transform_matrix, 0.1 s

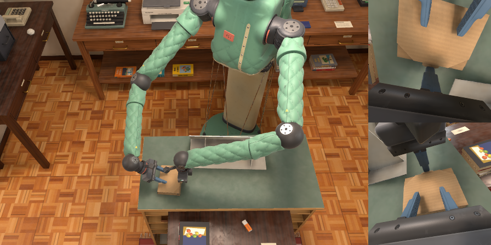R 860 -21 910, -35 68 -64, 89 45 0, 50. L 814 69 897, 0 0 -100, -89 -46 0, 0. Base. Camera 1408 502 2451, -48 -33 -82, -53 85 -3
right matrix: -0.290 0.892 -0.347 0.860 0.576 0.452 0.681 -0.021 0.765 -0.003 -0.645 0.910; gripper: 0.050
left matrix: 0.457 -0.890 0.002 0.814 -0.890 -0.457 0.001 0.069 0.000 -0.002 -1.000 0.897; gripper: 0.000
base: 0.000 0.000 0.000

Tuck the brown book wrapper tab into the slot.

right matrix: -0.289 0.892 -0.347 0.861 0.577 0.452 0.680 -0.021 0.763 -0.004 -0.646 0.910
left matrix: 0.457 -0.889 0.001 0.814 -0.889 -0.457 0.001 0.069 -0.001 -0.001 -1.000 0.901
